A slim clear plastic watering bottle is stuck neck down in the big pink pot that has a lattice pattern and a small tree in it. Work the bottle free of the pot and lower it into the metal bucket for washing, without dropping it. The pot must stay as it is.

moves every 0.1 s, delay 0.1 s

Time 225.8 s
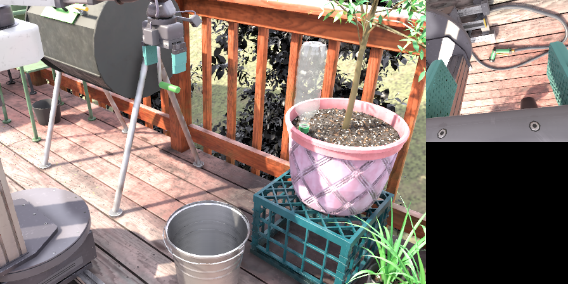C528 R469582503500600500575500434094e445533508

hold
R504500501500501498500
R510500504499503495500
R517499507499506491500
R524498510499508487500
R528497512500509485500
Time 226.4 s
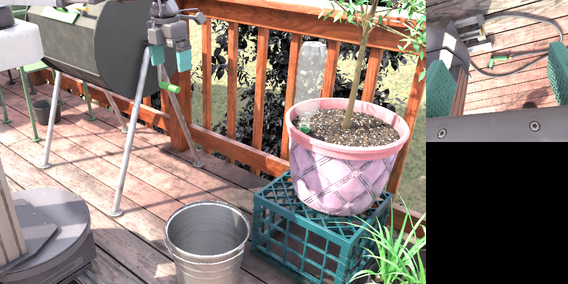C528 R476581506512599498569490428094e446533511

R530495514501510485500
R532494516502511485500
R533493517503511484500
R534491518504511485500
R535490520505511486500
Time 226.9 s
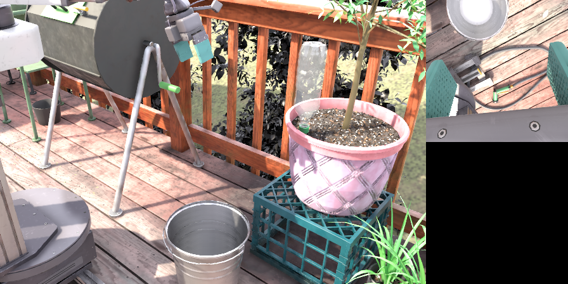C528 R493578514537593496549477416094e450533518

R537490522507510486500
R540490524508510486500
R542490526509511487500
R544491527510510489500
R545491529510509491500
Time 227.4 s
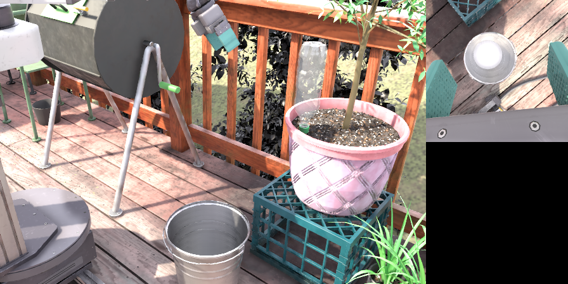C528 R514573526557582499526481406094e462533527

R545492529511509493500
R545494530511509495500
R545495530510508496500
R539496527509507497500
R530498520507505499500
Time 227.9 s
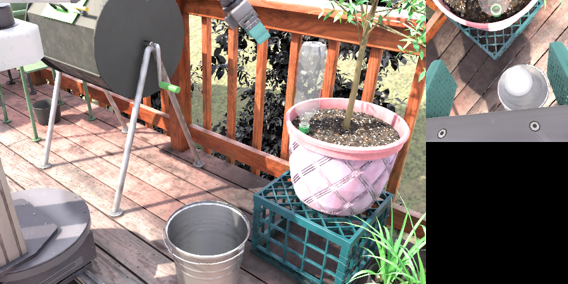C528 R538571541564577504510496401094e481533538

R518499512504502500500
hold
R501499501
hold
hold
R500503500
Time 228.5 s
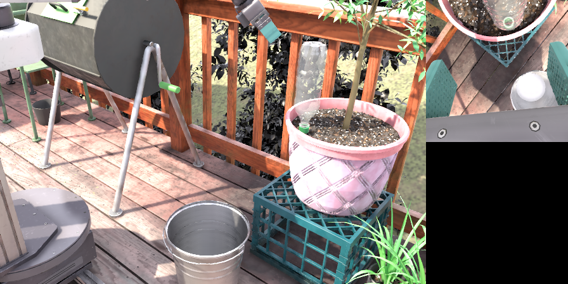C528 R542570544564576505508500400094e486533540

R500509500e500510500
R500518500e500517500
R500524500e501522500
R500526500e501523500
R500522500e499523500
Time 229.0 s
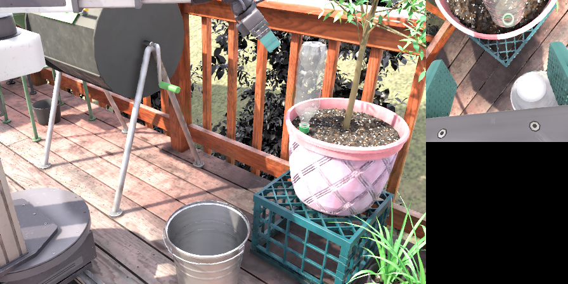C528 R542579544564577505508500400094e486542540

R500515500e499516500
Re499507500
R500501500
hold
hold
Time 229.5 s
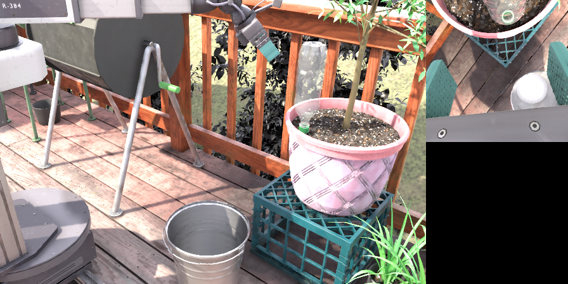C528 R542583544564576505508500400094e486546540

R510501497500501500500
R522501494500502500500
R534501494
R540500495500501500500
R543500498
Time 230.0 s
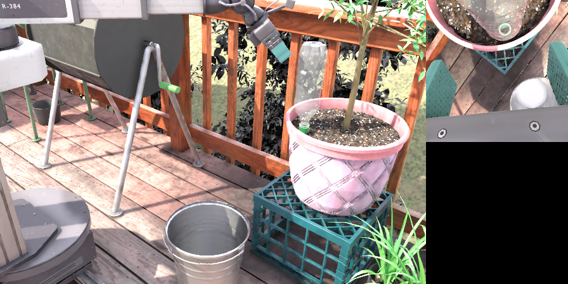C528 R555584542564577504506500400094e499546538

R543500501
R536500502
R528500502500500500497
R521499502
R515499501
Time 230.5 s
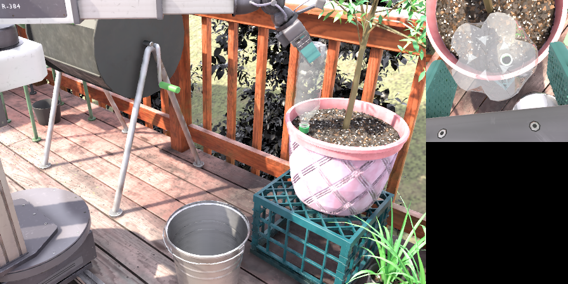C528 R573584542564577504506500400094e517546539

R509499501
R505500500
R503500500500500500497
R501500500
R500500500500500500497
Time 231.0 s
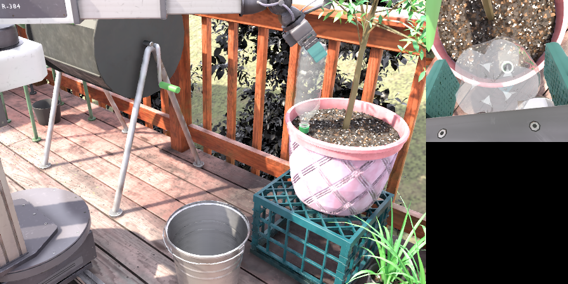C528 R576584542564577504506500400088e519546539

hold
R500500500500500500497
hold
R500500500500500500497
hold
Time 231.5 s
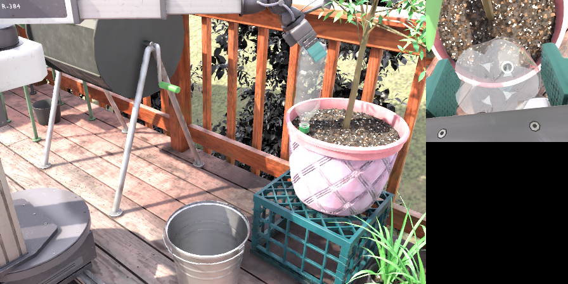C528 R576584542564577504506500400079e519546539

R500500500500500500497
hold
R500500500500500500497
hold
R500499500
R500496500e500496500
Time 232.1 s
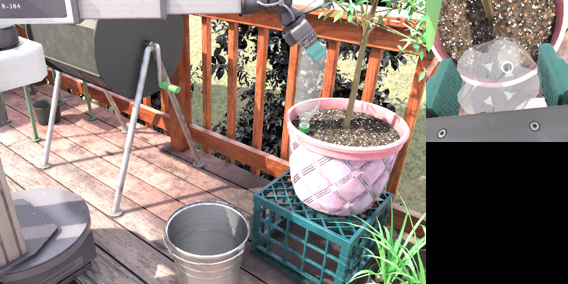C528 R576584542564577504506500400076e519546539

R500489500e500490500
R500482500500500500497e500482500
R500475500e498478500
R500470500e496477500
R500471500e497477500
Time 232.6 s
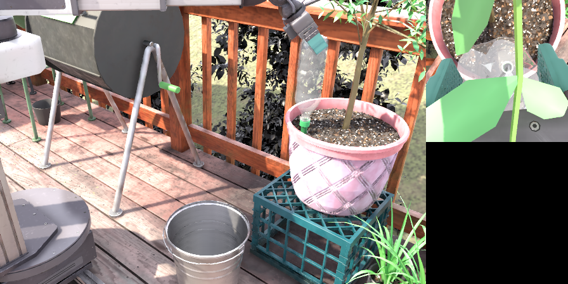C528 R576575542565576504506500400075e519537539

R500472500e498477500
R500473500e499478500
R500473500e499477500
R500473500e499477500
R500473500e499478500
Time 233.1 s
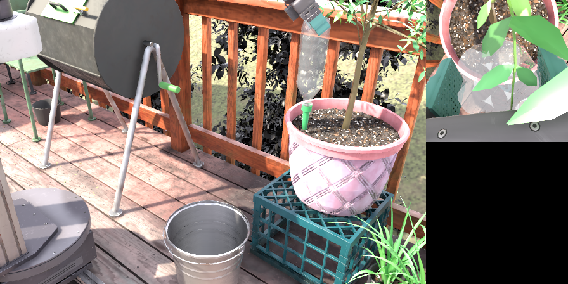C528 R576562542565576504506500400075e519524539

R500475500e500478501
R500480500e502478501
R500488501e502487501
hold
hold
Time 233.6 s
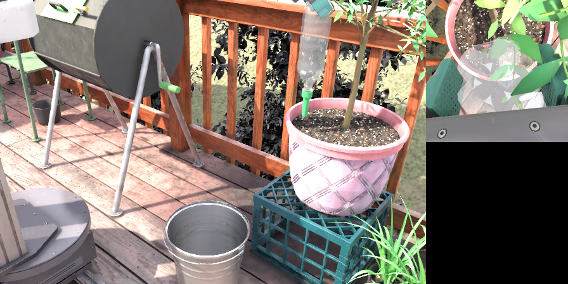C528 R576553542564577504506500400075e519516539

hold
hold
R488500498
R475500497
R461500494500501500500
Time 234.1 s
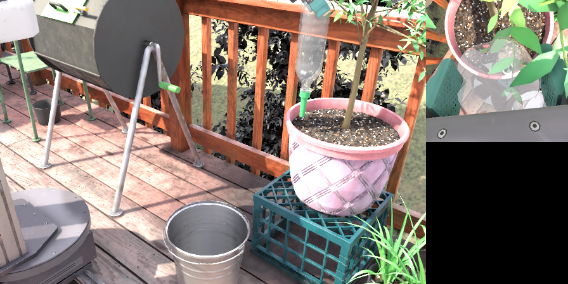C528 R571553542564577504506500400075e514516538

R454500492
R451501489500501500500
R450501487500501501500
R450501484500502501500
R452500481500503501500
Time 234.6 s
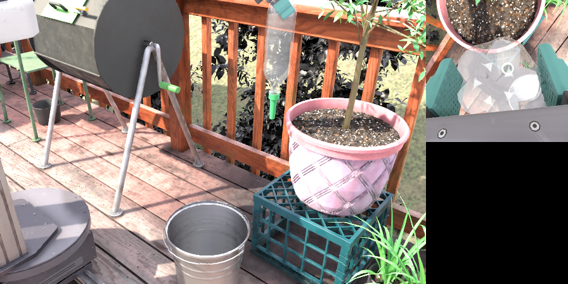C528 R545554536564577502504500400075e489516534

R453501479500503501500
R455502477500503501500
R456502474500504501500
R457502472500505502500
R459502470500506502500
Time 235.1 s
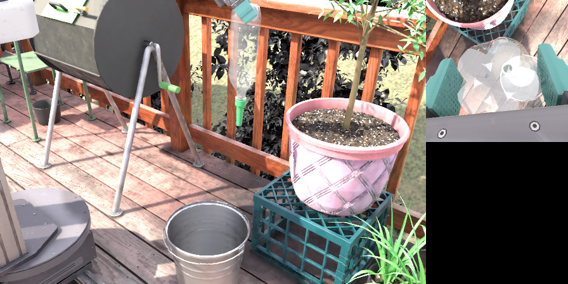C528 R520554523562578498497500400075e465516525

R462502468500506502500
R469502472500505502500
R479501479500504502500
R490501489
hold
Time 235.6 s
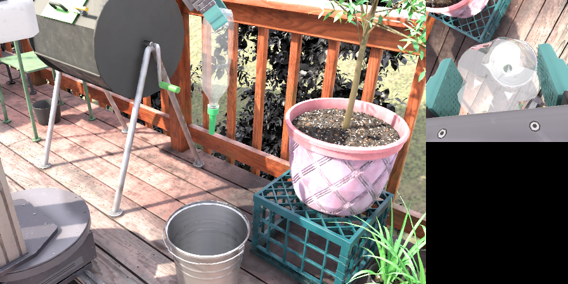C528 R506555511560580494489501401075e452516517

hold
R500500500
hold
R500502500
R500505500e500505500
R500508500e500509500
R500512500e500512500
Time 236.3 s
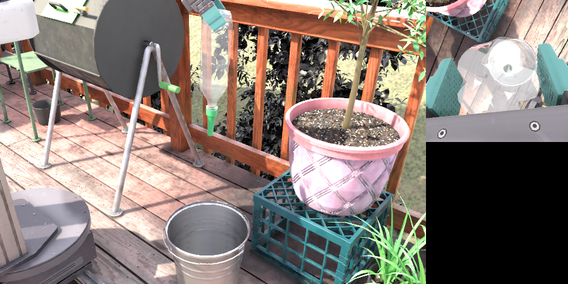C528 R506556511560580493489500401075e452518517

R500515500e500515500
R500518500e500518500
R500521500e501520500
R500524500e501522500
R500527500e502523500
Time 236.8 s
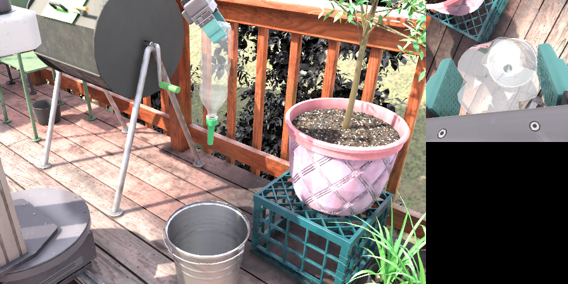C528 R506566511560580493489500401075e452528517

R500529500e503523500
R500529500e503522500
R500527500e501523500
R500527500e500523500
R500528500e501522500
